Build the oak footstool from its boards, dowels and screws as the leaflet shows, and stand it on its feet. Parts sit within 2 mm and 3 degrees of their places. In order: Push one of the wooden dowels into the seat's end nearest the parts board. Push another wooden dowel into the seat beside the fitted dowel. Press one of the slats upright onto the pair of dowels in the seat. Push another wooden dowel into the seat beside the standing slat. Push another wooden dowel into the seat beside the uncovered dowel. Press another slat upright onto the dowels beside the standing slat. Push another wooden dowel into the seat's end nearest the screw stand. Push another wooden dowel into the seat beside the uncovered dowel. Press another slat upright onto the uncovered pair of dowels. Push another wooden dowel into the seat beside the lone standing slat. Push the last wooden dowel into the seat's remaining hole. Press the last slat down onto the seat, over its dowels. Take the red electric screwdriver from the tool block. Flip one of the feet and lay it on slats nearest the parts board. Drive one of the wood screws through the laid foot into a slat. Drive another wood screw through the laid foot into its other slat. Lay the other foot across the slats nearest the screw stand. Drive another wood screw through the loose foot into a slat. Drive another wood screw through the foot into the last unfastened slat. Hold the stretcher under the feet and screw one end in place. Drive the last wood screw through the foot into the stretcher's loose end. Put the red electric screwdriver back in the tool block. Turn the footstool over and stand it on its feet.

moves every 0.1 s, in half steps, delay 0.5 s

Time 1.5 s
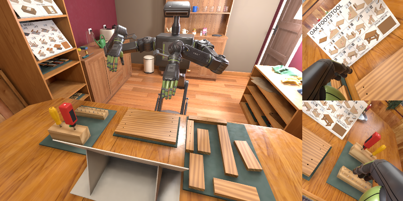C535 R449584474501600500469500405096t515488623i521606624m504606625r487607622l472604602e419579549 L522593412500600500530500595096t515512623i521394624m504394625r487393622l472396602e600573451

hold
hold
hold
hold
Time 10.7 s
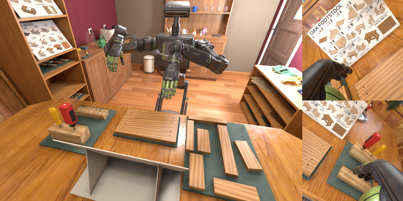C535 R449584474501600500469500405096t515488623i521606624m504606625r487607622l472604602e419579549 L522593412500600500530500595096t515512623i521394624m504394625r487393622l472396602e600573451

hold
hold
hold
hold
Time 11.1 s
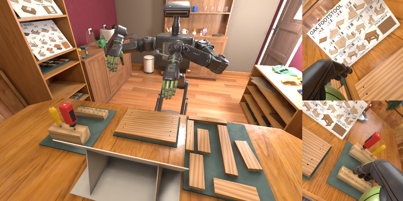C535 R449584474501600500469500405096t515488623i521606624m504606625r487607622l472604602e419579549 L522593412500600500530500595096t515512623i521394624m504394625r487393622l472396602e600573451

hold
hold
hold
hold
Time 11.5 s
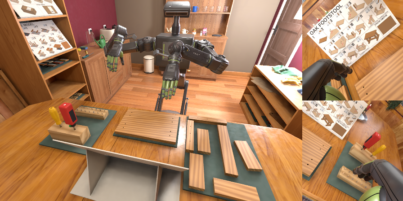C535 R449584474501600500469500405096t515488623i521606624m504606625r487607622l472604602e419579549 L522593412500600500530500595096t515512623i521394624m504394625r487393622l472396602e600573451

hold
hold
hold
hold
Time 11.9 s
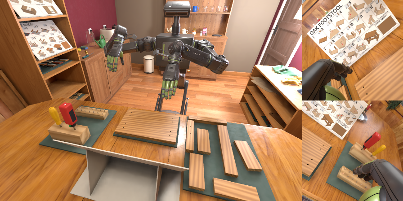C535 R449584474501600500469500405096t515488623i521606624m504606625r487607622l472604602e419579549 L522593412500600500530500595096t515512623i521394624m504394625r487393622l472396602e600573451

hold
hold
hold
hold
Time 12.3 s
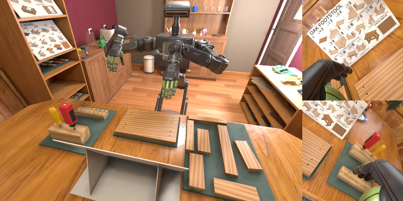C535 R449584474501600500469500405096t515488623i521606624m504606625r487607622l472604602e419579549 L522593412500600500530500595096t515512623i521394624m504394625r487393622l472396602e600573451

hold
hold
hold
hold
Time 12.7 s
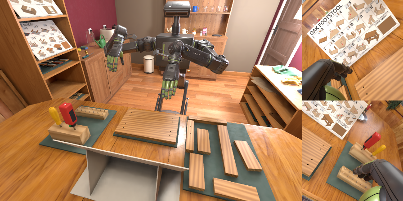C535 R449584474501600500469500405096t515488623i521606624m504606625r487607622l472604602e419579549 L522593412500600500530500595096t515512623i521394624m504394625r487393622l472396602e600573451

hold
hold
hold
hold
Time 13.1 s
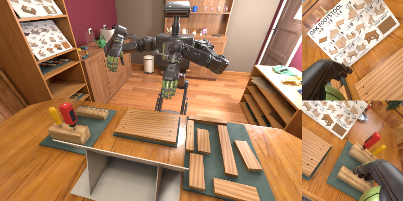C535 R449584474501600500469500405096t515488623i521606624m504606625r487607622l472604602e419579549 L522593412500600500530500595096t515512623i521394624m504394625r487393622l472396602e600573451

hold
hold
hold
hold
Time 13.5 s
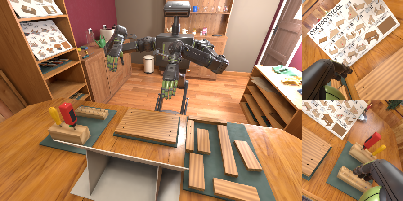C535 R449584474501600500469500405096t515488623i521606624m504606625r487607622l472604602e419579549 L522593412500600500530500595096t515512623i521394624m504394625r487393622l472396602e600573451

hold
hold
hold
hold
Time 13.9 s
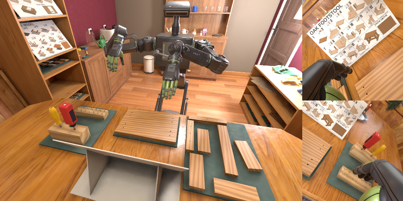C535 R449584474501600500469500405096t515488623i521606624m504606625r487607622l472604602e419579549 L522593412500600500530500595096t515512623i521394624m504394625r487393622l472396602e600573451

hold
hold
hold
hold
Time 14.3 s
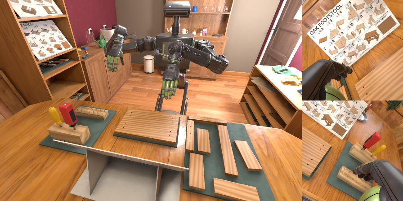C535 R449584474501600500469500405096t515488623i521606624m504606625r487607622l472604602e419579549 L522593412500600500530500595096t515512623i521394624m504394625r487393622l472396602e600573451

hold
hold
hold
hold
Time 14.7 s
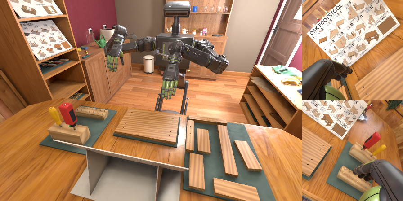C535 R449584474501600500469500405096t515488623i521606624m504606625r487607622l472604602e419579549 L522593412500600500530500595096t515512623i521394624m504394625r487393622l472396602e600573451

hold
hold
hold
hold
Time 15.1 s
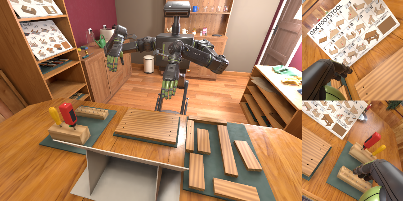C535 R449584474501600500469500405096t515488623i521606624m504606625r487607622l472604602e419579549 L522593412500600500530500595096t515512623i521394624m504394625r487393622l472396602e600573451

hold
hold
hold
hold
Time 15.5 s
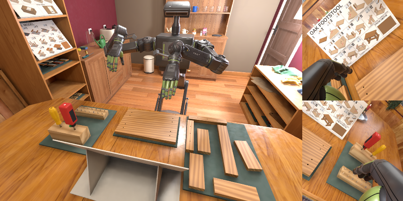C535 R449584474501600500469500405096t515488623i521606624m504606625r487607622l472604602e419579549 L522593412500600500530500595096t515512623i521394624m504394625r487393622l472396602e600573451

hold
hold
hold
hold
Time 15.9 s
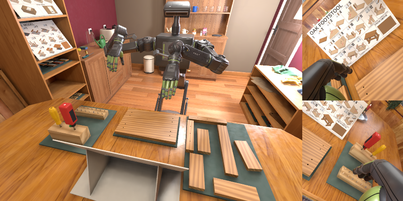C535 R449584474501600500469500405096t515488623i521606624m504606625r487607622l472604602e419579549 L522593412500600500530500595096t515512623i521394624m504394625r487393622l472396602e600573451

B506499501
B516496503
B527493505
B537491506
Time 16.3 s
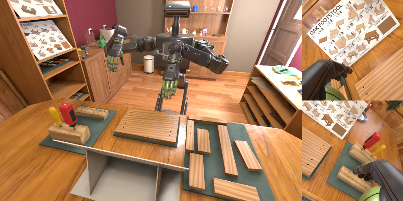C535 R449584474501600500469500405096t515488623i521606624m504606625r487607622l472604602e419579549 L522593412500600500530500595096t515512623i521394624m504394625r487393622l472396602e600573451

B545489507
B549488508
B552488509
B552488508
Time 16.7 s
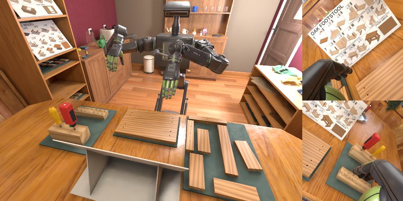C535 R448583470500600500470500405096t515488623i521606624m504606625r487607622l472604602e416579542 L521592409500600499530501595096t515512623i521394624m504394625r487393622l472396602e597573446

B550488508
B543490507
B536491506
B528493505
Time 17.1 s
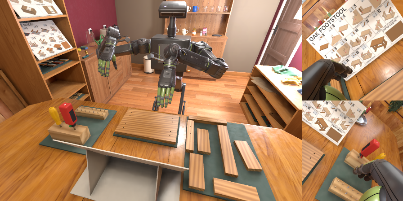C535 R438584449501600500472500404096t515488623i521606624m504606625r487607622l472604602e405579520 L513593389500600500528500596096t515512623i521394624m504394625r487393622l472396602e589573429

B517496503
hold
hold
hold
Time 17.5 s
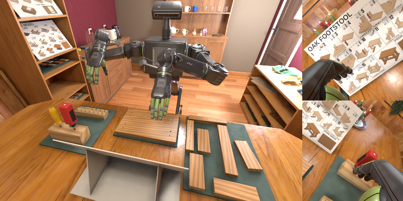C535 R430585428501600501474501403096t515488623i521606624m504606625r487607622l472604602e396579500 L506593370500600500526500597096t515512623i521394624m504394625r487393622l472396602e582573412

hold
hold
hold
hold
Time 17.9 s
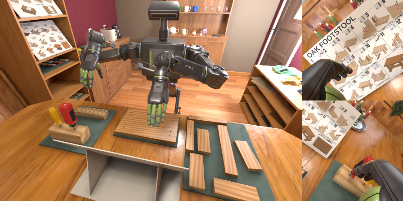C535 R428584422501600500475501403096t515488623i521606624m504606625r487607622l472604602e394578496 L504593365500600500525500597096t515512623i521394624m504394625r487393622l472396602e580573409

hold
hold
hold
hold
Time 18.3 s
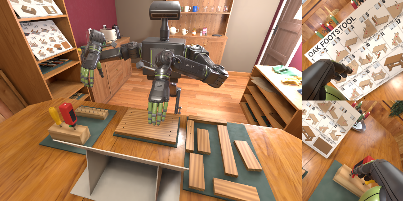C535 R428584422501600500475500403096t515488623i521606624m504606625r487607622l472604602e394579495 L504593365500600500525500597096t515512623i521394624m504394625r487393622l472396602e580573409

hold
hold
hold
hold
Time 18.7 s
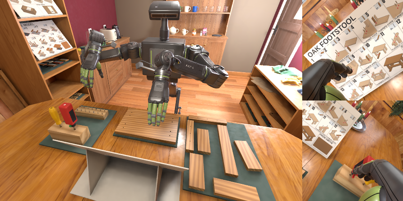C535 R428584423500600500475500403096t515488623i521606624m504606625r487607622l472604602e394579496 L504593365500600500525500597096t515512623i521394624m504394625r487393622l472396602e580573409

hold
hold
hold
R504498501
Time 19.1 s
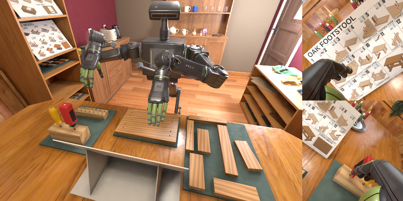C535 R428584423501600500475500403096t515488623i521606624m504606625r487607622l472604602e394579496 L504593365500600500525500597096t515512623i521394624m504394625r487393622l472396602e580573409

R510502501501498496500
R517506499503498491500
R524508501502498489500e500498500
R531512502502498483500e497494509
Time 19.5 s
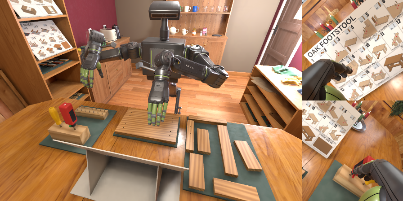C535 R428584423501600500475500403096t515488623i521606624m504606625r487607622l472604602e394579496 L504593365500600500525500597096t515512623i521394624m504394625r487393622l472396602e580573409

R538514503505496477500e497496509
R547516503506496473500e500500503
R554516504509498467500e499500504
R560518509513500463500e497496509
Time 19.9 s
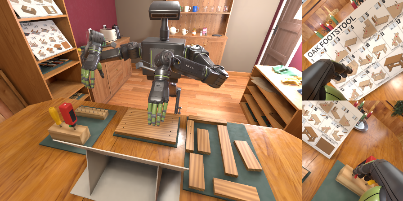C535 R430585422505600502476503403096t515488623i521606624m504606625r487607622l472604602e394579495 L504593365500600500525500597096t515512623i521394624m504394625r487393622l472396602e580573409

R564516511514502459500e499498507
R570512513517504453500e499500507
R573506516522508447500e497500509
R571498517526512443500e496498513
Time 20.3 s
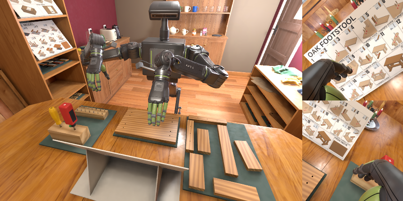C535 R439589423522597506480511403096t515488623i521606624m504606625r487607622l472604602e394578497 L504593365500600500525500597096t515512623i521394624m504394625r487393622l472396602e580573409

R568490515531516438500e496498516
R564484511536522432500e499498513
R558476505542526429500e498496514
R547470497547532429500e498498514
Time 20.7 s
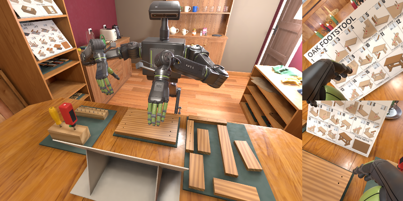C535 R455592425553583516484529406096t515488623i521606624m504606625r487607622l472604602e393578499 L504593365500600500525500597096t515512623i521394624m504394625r487393622l472396602e580573409

R533464485554538427500e498498514
R517464470560542424500e498498514
R499466455565548421500e499498513
R482470440574556418500e499500513
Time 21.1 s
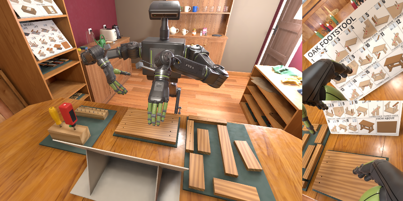C535 R471589428587543522493557418096t515488623i521606624m504606625r487607622l472604602e392577502 L504593365500600500525500597096t515512623i521394624m504394625r487393622l472396602e580573409

R469472427581560417500e499494507
R462476423581560417500e499492501
R459482429575554420500e500494494
R461490439571550421500
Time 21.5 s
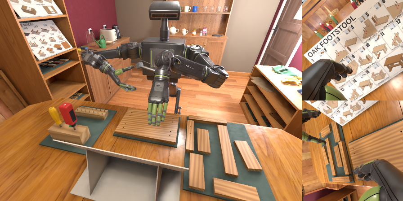C535 R476579422599483499514584448096t515488623i521606624m504606625r487607622l472604602e392577505 L504593365500600500525500597096t515512623i521394624m504394625r487393622l472396602e580573409

R461496447567546423500
R460504457563544422500
R462516467560544422500
R461528477558544420500e502490486
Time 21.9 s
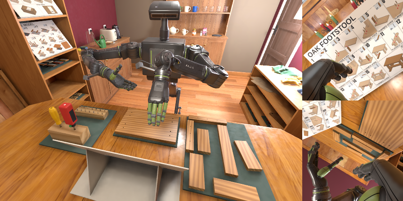C535 R467573404560449439555582485096t515488623i521606624m504606625r487607622l472604602e392576506 L504593365500600500525500597096t515512623i521394624m504394625r487393622l472396602e580573409

R461536486555546420500e501486487
R464540494553548420500e501490487
R468546505550548423500e502488486
R471552514546550428500e502488486
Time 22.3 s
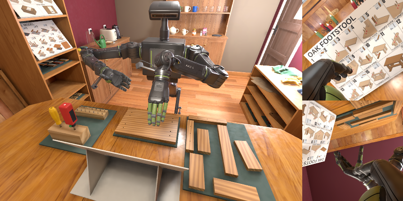C535 R456574391505469405590542491096t515488623i521606624m504606625r487607622l472604602e392574503 L504593365500600500525500597096t515512623i521394624m504394625r487393622l472396602e580573409

R472552521542552429500e501486487
R475550529537554434500e501490490
R476548535533558438500e502490489 Le500500500
R479544540529558445500e501488487
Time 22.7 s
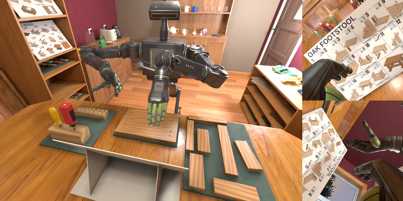C535 R445585389466519408593492464096t515488623i521606624m504606625r487607622l472604602e392571501 L504593365500600500525500597096t515512623i521394624m504394625r487393622l472396602e580573409

R480540545525558452500e502486489 Le500500500
R480538547524558457500e502486489 Le500502500
R482534549519556463500e505490489
R483526547516556468500e504486487
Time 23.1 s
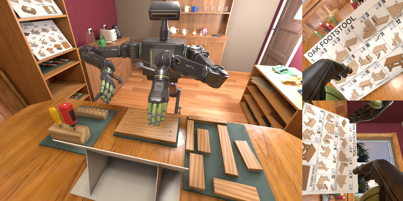C535 R438599395457565437558467426096t515488623i521606624m504606625r487607622l472604602e392569499 L504593365500600500525500597096t515512623i521394624m504394625r487393622l472396602e580573409

R483522547513554474500e504486490
R483518547511550480500e503488491
R483514547509548484500e504492490
R484506543508544488500e504490490
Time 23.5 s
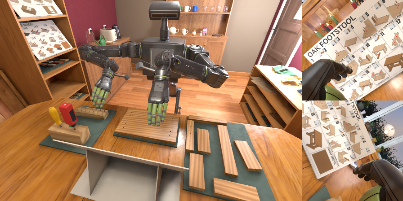C535 R434609406464588469508470405096t515488623i521606624m504606625r487607622l472604602e393566497 L504593365500600500525500597096t515512623i521394624m504394625r487393622l472396602e580573409

R489512541508540491500e504494490
R489504539505536494500e503490494
R488498533503530497500e501488496
R491498527503526500500
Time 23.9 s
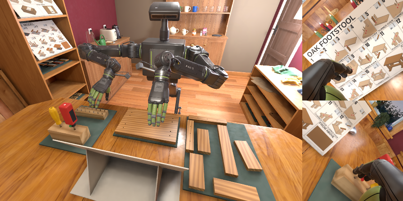C535 R430614417474596489465480408096t515488623i521606624m504606625r487607622l472604602e393563496 L504593365500600500525500597096t515512623i521394624m504394625r487393622l472396602e580572409

R492500523503522500500
R496502519501516499500
R498496514500512500500
R499496510
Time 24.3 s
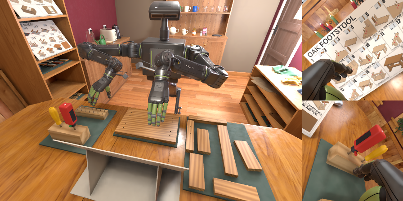C535 R427616426479598500439487422096t515488623i521606624m504606625r487607622l472604602e394562495 L504593365500600500525500597096t515512623i521394624m504394625r487393622l472396602e580573409

R502498504501502501500
hold
R501498501
hold
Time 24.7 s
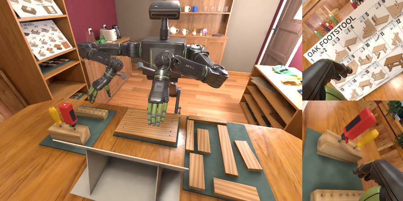C535 R425617431480598504428488432096t515488623i521606624m504606625r487607622l472604602e394562495 L504593365500600500525500597096t515512623i521394624m504394625r487393622l472396602e580573409

hold
hold
R504496501
R504494501
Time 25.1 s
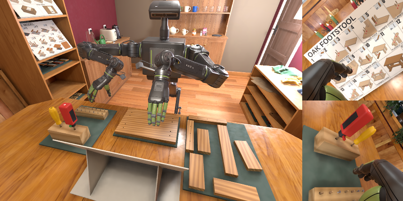C535 R425617431479598505426488433096t515488623i521606624m504606625r487607622l472604602e394562494 L504593365500600500525500597096t515512623i521394624m504394625r487393622l472396602e580573409

hold
R503496503
hold
hold
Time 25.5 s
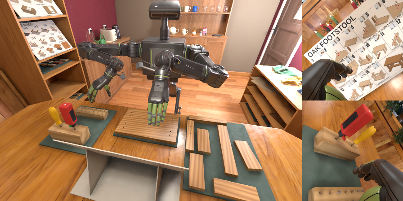C535 R424617432479598505427488433096t515488623i521606624m504606625r487607622l472604602e394562494 L504593365500600500525500597096t515512623i521394624m504394625r487393622l472396602e580573409

hold
hold
hold
Rm500499500
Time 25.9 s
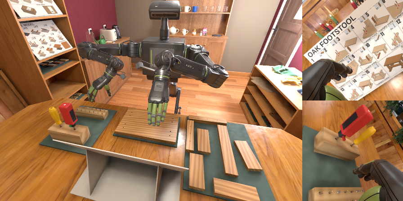C535 R425616432479598505427488433096t515488623i521606624m504606625r487607622l472604602e394562494 L504593365500600500525500597096t515512623i521394624m504394625r487393622l472396602e580573409

Ri498500500m500485500r500492501l500498501
Ri496500500m500453485r500462496l502480507
Ri495500500m501445465r502438471l505449498
Rm502460454r502448450l507439471
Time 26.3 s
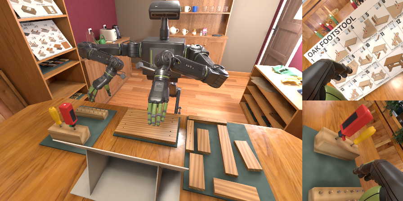C535 R425616432479598505427488433096t515488623i521606624m504606625r487607622l472604602e394562494 L504593365500600500525500597096t515512623i521394624m504394625r487393622l472396602e580573409

Ri498500500m502484466r503476452l505461452
Rl502487463
Rm501499495l500501486
Rr500500498l501500498
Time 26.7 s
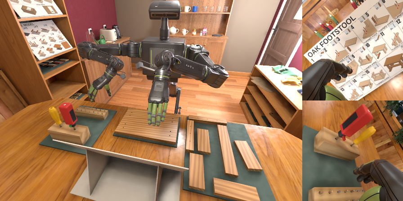C535 R425616432479598505427488433085t515488623i518605624m504571618r487579621l473590608e394562494 L504593365500600500525500597096t515512623i521394624m504394625r487393622l472396602e580573409

Rm500500499l501500498
Li499500500m500505500r500501500
Li497500500m500529496r500518501l500505503
Rl500500499 Li496500500m501553477r501547490l503533506
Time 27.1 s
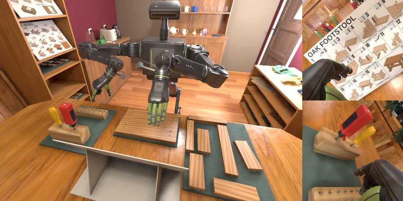C535 R425616432479598505427488433072t515488623i515605624m506544576r490540567l479538563e394562494 L504593365500600500525500597096t515512623i521394624m504394625r487393622l472396602e580573409

Li495500500m502551460r502562461l507560489
Rl500501499 Lm502529456r502542450l507556460
Lm501510473r501516459l502527455
Ll501505473
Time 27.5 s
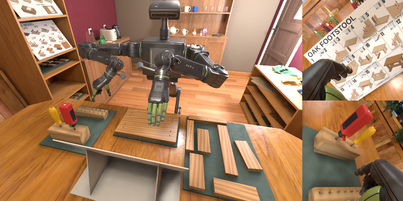C535 R425616432479598505427488433072t515488623i515606624m506544574r490540566l479538561e394562494 L504593365500600500525500597096t515512623i520394624m504398625r487395622l472396602e580573409

Lm500501497
Lr501500498l501500498
Ll501500498
hold
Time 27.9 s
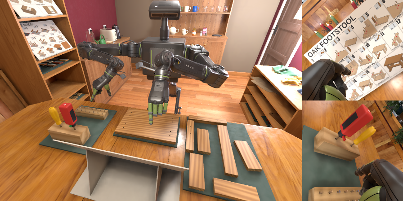C535 R425616432479598505427488433072t515488623i515606624m506544574r490540566l479539560e394562494 L504593365500600500525500597072t515512623i515395624m506455580r489459578l479462579e580573409

Ll500500498
hold
hold
Ll500499499
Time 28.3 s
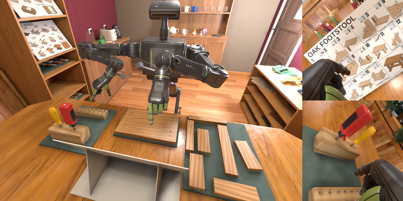C535 R425616432479598505427488433072t515488623i515606624m506544574r490540566l479539560e394562494 L504593365500600500525500597072t515512623i515395624m506457575r490460567l479462563e580573409

hold
hold
hold
hold
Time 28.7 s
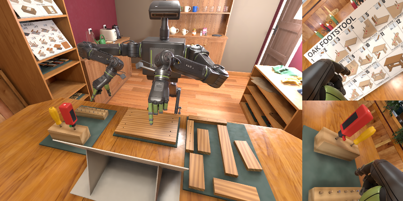C535 R425616432479598505427488433072t515488623i515606624m506544574r490540566l479539560e394562494 L504593365500600500525500597071t515512623i515395624m506457574r490460567l479462560e580573409

hold
hold
hold
hold
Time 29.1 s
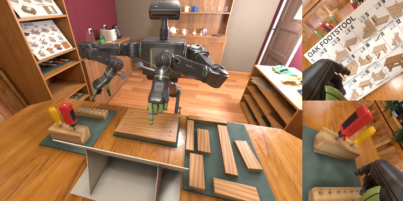C535 R425616432479598505427488433072t515488623i515606624m506544574r490540566l479539560e394562494 L504593365500600500525500597071t515512623i515395624m506457574r490460567l479461560e580573409

hold
hold
hold
hold
